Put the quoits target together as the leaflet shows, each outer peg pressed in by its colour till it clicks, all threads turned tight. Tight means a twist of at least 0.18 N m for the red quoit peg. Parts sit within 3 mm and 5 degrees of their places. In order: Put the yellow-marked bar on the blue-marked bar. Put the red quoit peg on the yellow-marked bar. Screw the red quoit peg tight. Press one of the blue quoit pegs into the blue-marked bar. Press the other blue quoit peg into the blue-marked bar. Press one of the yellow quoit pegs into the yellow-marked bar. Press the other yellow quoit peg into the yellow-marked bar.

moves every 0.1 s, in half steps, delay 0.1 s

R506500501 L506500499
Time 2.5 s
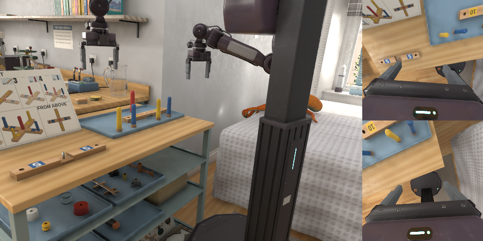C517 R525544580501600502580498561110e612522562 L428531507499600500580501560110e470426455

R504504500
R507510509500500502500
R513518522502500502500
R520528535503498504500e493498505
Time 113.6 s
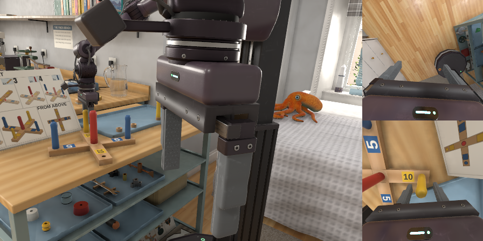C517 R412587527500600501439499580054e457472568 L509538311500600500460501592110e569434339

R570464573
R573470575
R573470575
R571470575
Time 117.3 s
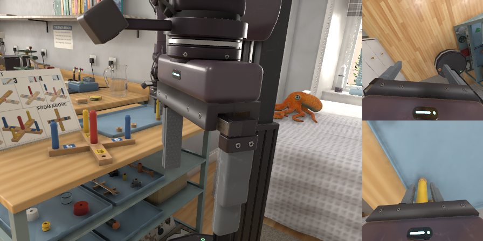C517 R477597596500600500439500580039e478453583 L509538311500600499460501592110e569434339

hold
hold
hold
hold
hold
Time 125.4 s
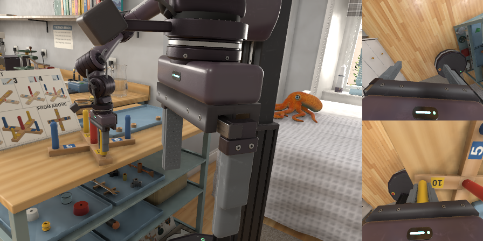C517 R442594464500600500439500580022e443493532 L509538311500600499460501592110e569434339

R500510502
R500516502
R500520502
R500522502
R500522502
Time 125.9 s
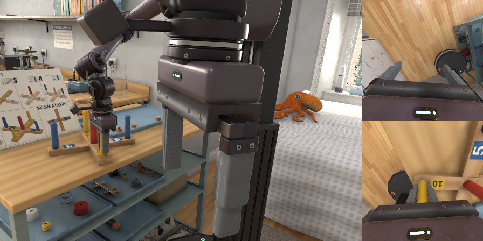C517 R442596464500600500439500580022e444494531 L509538311500600499460501592110e569434339

R500520502
hold
hold
R502512504
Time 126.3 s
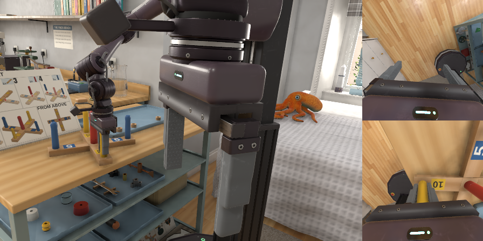C517 R442597464500600500439500579022e444494531 L509538311500600499460501592110e569434339

R502502504
R502498504
R502494504
R502492502
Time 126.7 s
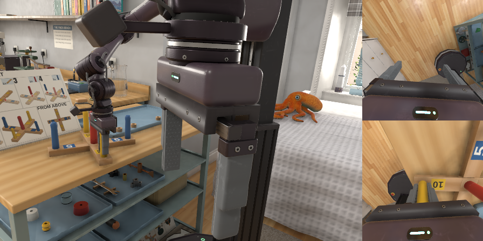C517 R441597464500600500439500579022e444494532 L509538311500600500460501592110e569434339

hold
hold
hold
hold
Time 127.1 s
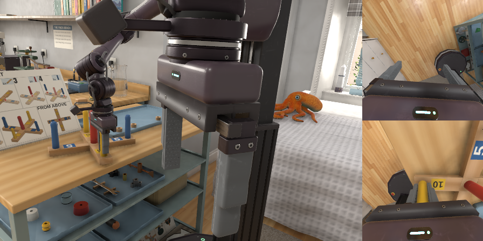C517 R442596464500600500439500580022e444494532 L509538311500600499460501592110e569434339

R500500502
R502502502500500500532
R502502502
hold
hold
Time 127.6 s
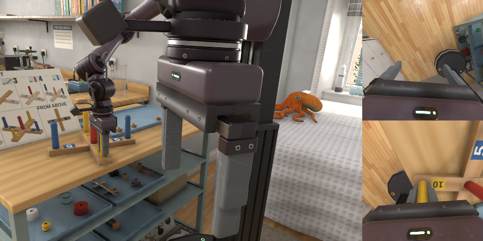C517 R442597464500600500439500580022e444494531 L509538311500600499460501592110e569434339

hold
hold
hold
hold
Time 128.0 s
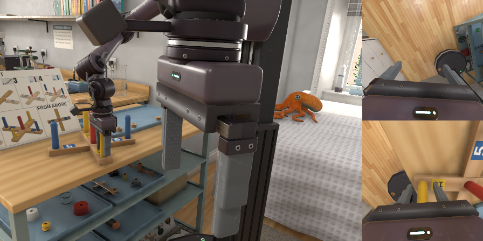C517 R441597464500600500439500580054e444494531 L509538311500600500460501592110e569434339

R502496504
R502480502
R500460502
R500436502
R502418504500500500540e483466508
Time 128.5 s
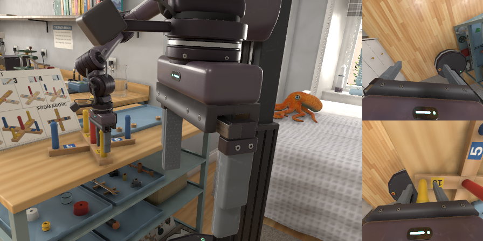C517 R441591464500600500440500580054e443491534 L509538311500600500460501592110e569434339

R502406502500500500540e475452503
R506406503500500500540e470438500
R528414501500500498540e467430490
R552426504502500498540e470432484
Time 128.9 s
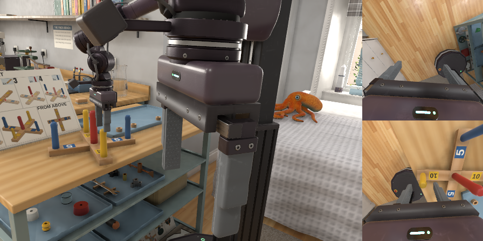C517 R442570464499600499440500580070e437478534 L509538311500600500460501592110e569434339

R574442505502500500533e475444475
R588458507e476448465
R590468507e475446455
R582470506500500498500e482456449
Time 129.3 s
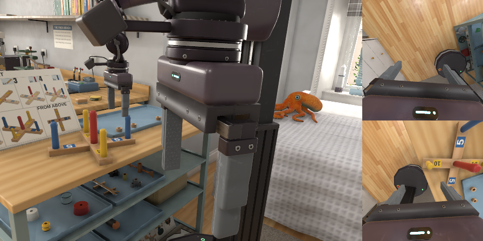C517 R459559464499600500439500580097e431466527 L509538311500600500460501592110e569434339

R564476506e491478459
R546484504e500520482
R524492503e504530497
Re504518500
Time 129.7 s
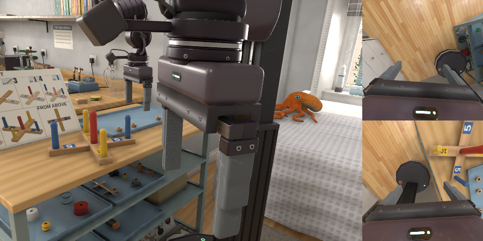C517 R472554465500600500440500580110e431467522 L509538311500600500460501592110e569434339

hold
hold
hold
hold
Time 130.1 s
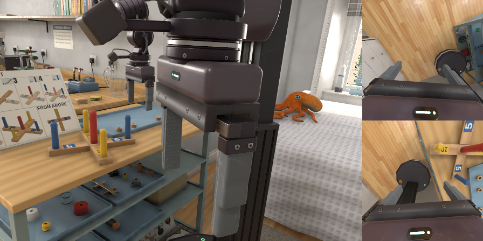C517 R471554465500600500440500580110e431468523 L509538311500600499460501592110e569434339

hold
hold
hold
hold
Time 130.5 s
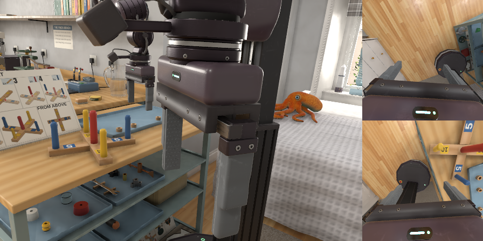C517 R471554465500600500439500580110e431467523 L509538311500600500460501592110e569434339

hold
hold
hold
hold
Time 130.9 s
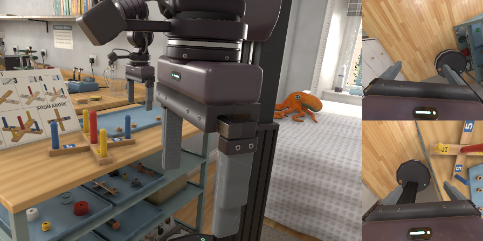C517 R471554465500600500439500580110e431467523 L509538311500600499460501592110e569434339

done
